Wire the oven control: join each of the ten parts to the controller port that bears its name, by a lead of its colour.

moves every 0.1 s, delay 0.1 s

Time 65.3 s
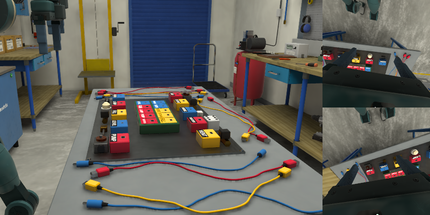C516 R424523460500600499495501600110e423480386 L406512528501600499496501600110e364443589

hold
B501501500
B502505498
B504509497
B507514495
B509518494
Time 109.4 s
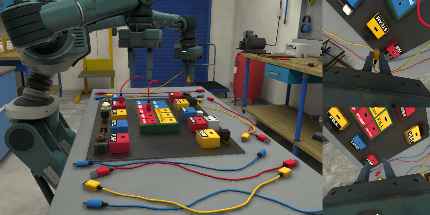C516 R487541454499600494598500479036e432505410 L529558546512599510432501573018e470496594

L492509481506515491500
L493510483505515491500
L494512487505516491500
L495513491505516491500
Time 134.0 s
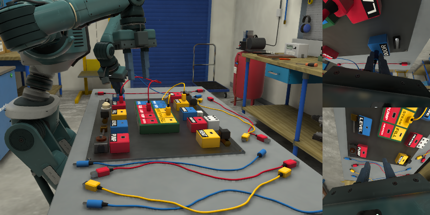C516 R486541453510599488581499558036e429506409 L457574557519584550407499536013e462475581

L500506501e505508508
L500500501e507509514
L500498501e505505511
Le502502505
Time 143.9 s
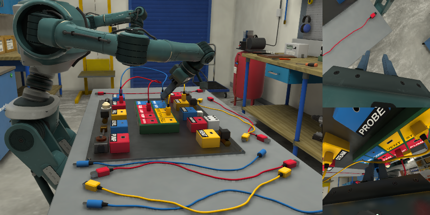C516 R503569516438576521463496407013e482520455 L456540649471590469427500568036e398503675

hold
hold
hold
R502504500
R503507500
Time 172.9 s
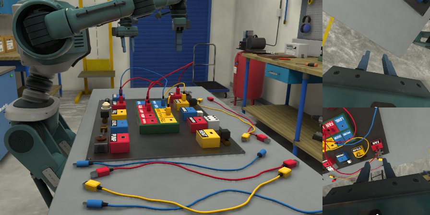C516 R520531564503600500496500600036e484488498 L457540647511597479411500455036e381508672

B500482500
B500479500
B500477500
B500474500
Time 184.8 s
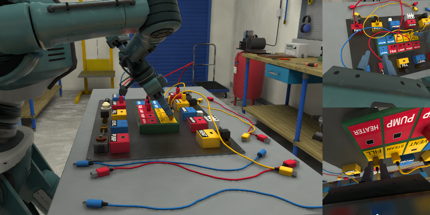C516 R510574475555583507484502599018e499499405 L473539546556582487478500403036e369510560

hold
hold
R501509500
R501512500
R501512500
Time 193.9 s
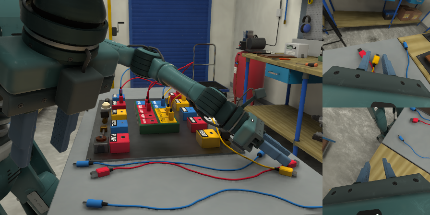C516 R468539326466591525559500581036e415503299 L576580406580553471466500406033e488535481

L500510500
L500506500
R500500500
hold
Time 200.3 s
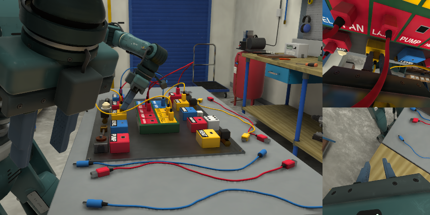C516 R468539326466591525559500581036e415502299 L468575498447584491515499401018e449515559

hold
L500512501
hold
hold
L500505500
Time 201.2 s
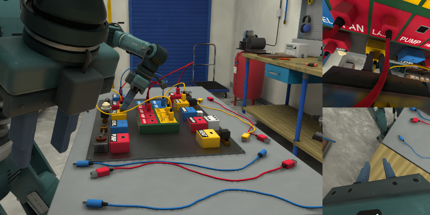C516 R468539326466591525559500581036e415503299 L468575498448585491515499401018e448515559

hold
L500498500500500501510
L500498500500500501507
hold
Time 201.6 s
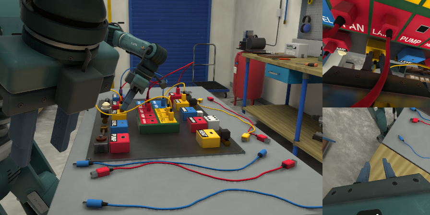C516 R468539326466591525559500581036e415502299 L468574498447585491515499401025e448515559

hold
R500501502500499500500 L500498500
R498501515501496502500 L500488500
R495502530502492504500 L500476500500500498500
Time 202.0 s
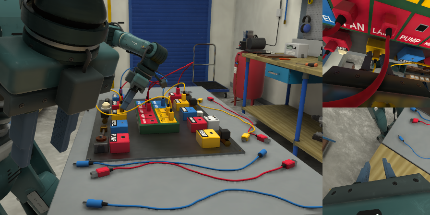C516 R468539329464590525557500583036e416502299 L468572498447584491515499401025e448515559

R494505540503491505500 L500467501501501492500
R493507545503491505500 L501462501502501486500
R493510547503490505500 L501459500502501484500
R493512549503490505500 L501458501502501484500
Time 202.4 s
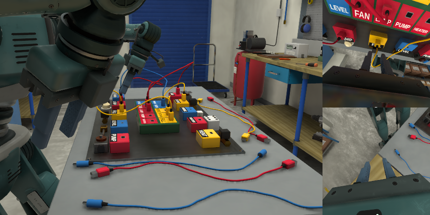C516 R465542348454586522544501590036e425501301 L468555498464593494513499401025e443510562

R493513549503491505500 L502458502502502483500
R493514547503491505500e532496513 L503459503502503483511
R493516547503491506500 L506460506502503484500
R494516547502491506500 L511463511502504484500
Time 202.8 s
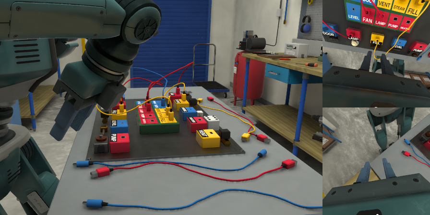C516 R462547366445582518532500595036e435501305 L469539499486599497510499401031e440506563

R494518547502491505500 L518477520502505484500
R493518546502491505500 L523492527501506484500
R493519546502490505500e540509533 L526505530500507485500
R494521546501490505500e539510537 L526513530500508485500
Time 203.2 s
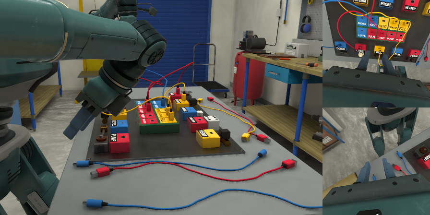C516 R459556390435576510515500599036e458504320 L479531510513599499500499400036e429506566

R494523544501491506500e537515542 L524516528500508484500
R494525542501491506500e531519543 L521516525499509484500e458506503
R494525538501491505500e526521543 L518514521498510485500e461507500
R495525533500491505500e520520540 L515511517498510487500e467506499
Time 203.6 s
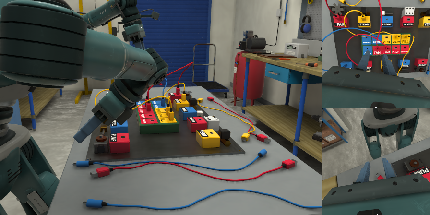C516 R456567408428569500500500600036e472512339 L488538522535593495486499401036e411509567

R497524523500491505500 L509507510499506492500
R498521513500492505500
R499513506501495503500 L500500500
hold
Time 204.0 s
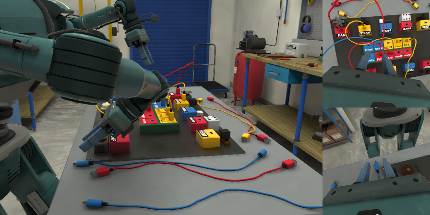C516 R455576415424564491489500599036e477519351 L491540524541591492481500402036e406509566

hold
hold
hold
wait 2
R499511496500500500489
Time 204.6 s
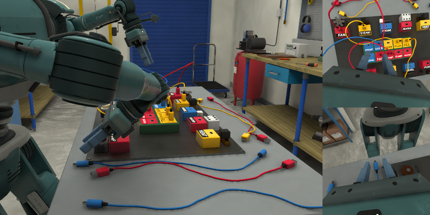C516 R455576415424564492489500599036e477519351 L491539524541591492481500402036e406509566

R498522493
R498522495500499500500
R499517498
R500512500
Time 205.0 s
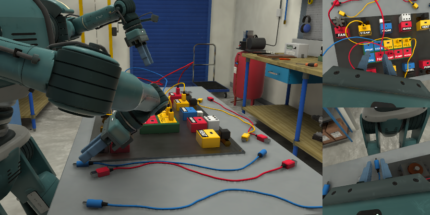C516 R454584413424564491488500599025e476524351 L491539524541591492481500402036e406509566

R500507500
R500505500499500499475
hold
hold
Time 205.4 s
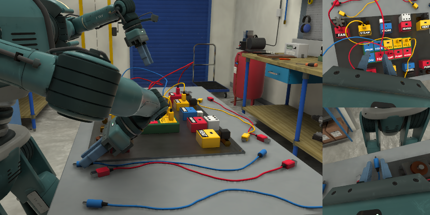C516 R454585414423564491488499599018e476525352 L490539524541591492481500402036e406509566

hold
hold
hold
R501495496500496492500
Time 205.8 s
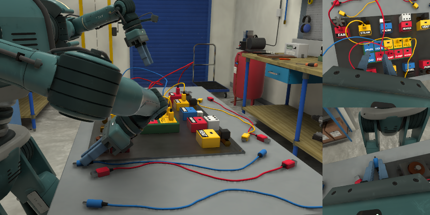C516 R454585414423564491488499599013e476525352 L490540525541591492481500402036e406509566

R501483496501491486500
R500471501503489484500e505466501
R501466505504489485500
R502463509505489485500
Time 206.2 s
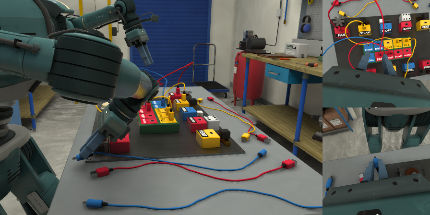C516 R455576414439578485475499597013e477512351 L491539524541591492481500402036e406509566

R503462511505490486500
R505462515506490486500
R506464519507489487500
R507467522507489487500e500471516
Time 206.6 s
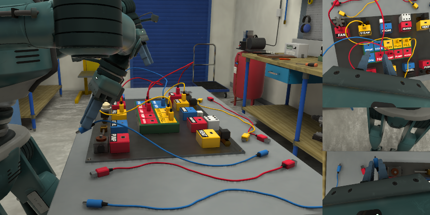C516 R457559420461591484459498591013e478499355 L491539524541591492481500402036e406509566

R508470525508490487500
R509474529509490487500 L500500500
R510477532509490487500
R511481535509490488500
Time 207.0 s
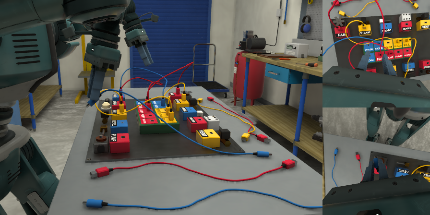C516 R460547432482598491445498583013e478489364 L491539524541591492481500402036e406510566

R511486536510490488500
R512491537511490488500
R513495539512490489500e500495519
R512503539512490490500
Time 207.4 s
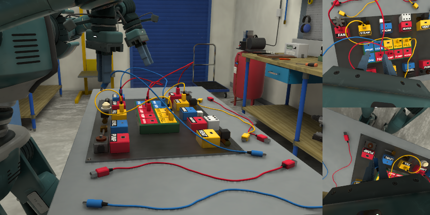C516 R466541448501600505432497573013e478486373 L491539524541591492481500402036e406509566

R512511537512490490500
R511521532513490490500
R509529526513491490500
R506535517513490491500
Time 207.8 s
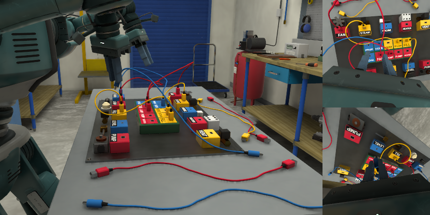C516 R471547463514596524421496561013e479492377 L491540524541591492481500402036e406509566

R503536510514490492500
R502533504515490493500
R501528501514490493500
R500522500514491493500
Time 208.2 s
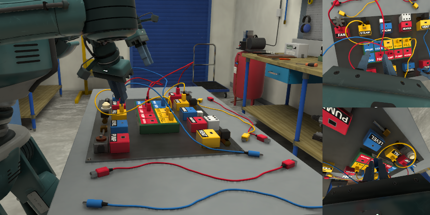C516 R472562467519587546412495546013e481504370 L491540524541591492481500402036e406509566

R500516500514491494500
R501509499508494497500
hold
R500500501500500500500
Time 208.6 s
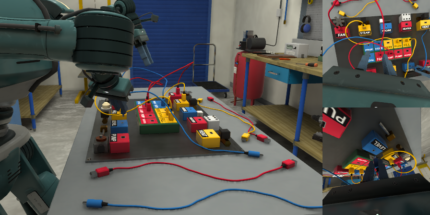C516 R472568467519577561407495536013e480511363 L491539524541591492481500402036e406509566

hold
hold
hold
hold
R498505497500500499500
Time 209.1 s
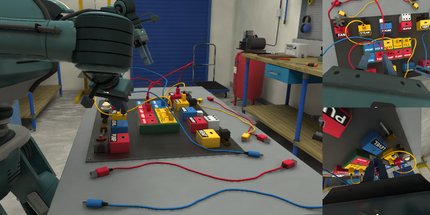C516 R472568468519577561407495536013e480511363 L491540524541591492481500402036e406509566

R497510494
R498511496
R499509499
R500511500
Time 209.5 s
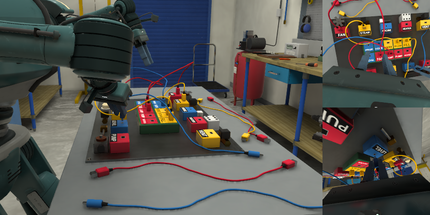C516 R471572466519577561407495536013e480514362 L491540524541591492481500402036e406509566

R500513500
R500510500
hold
hold
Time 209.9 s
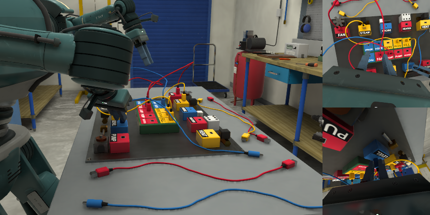C516 R471575466520576561407496535013e480517362 L491539524541591492481500402036e406509566

hold
hold
R500508500
R500511500
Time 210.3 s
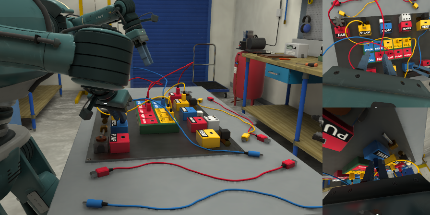C516 R471575466520576562407496535013e480517362 L490539524541591492481500402036e406509566

R500512500
R500512500497501501500
hold
hold
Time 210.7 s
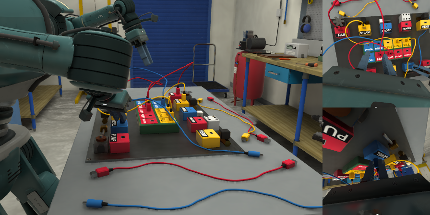C516 R471575466521575562407497536013e479518362 L490539524541591492481500402036e405509566

R500505500
R500500500
R500498500
hold
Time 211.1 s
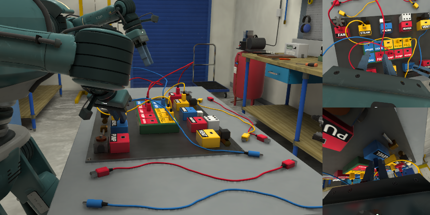C516 R471575466520577560407496536013e480517363 L491540525541591492481500402036e406509566

hold
hold
R500499500500500500510
R500499500500500500508
hold
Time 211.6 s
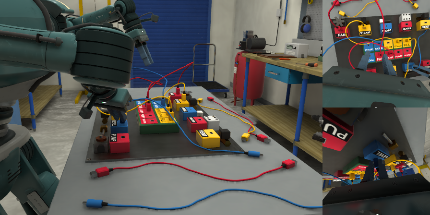C516 R471575466520577560407496536021e480516363 L491539524541591492481500402036e406509566

hold
R500497499 L502500498
R500484499 L509497488500499498500
R501470500 L519494476500499496500
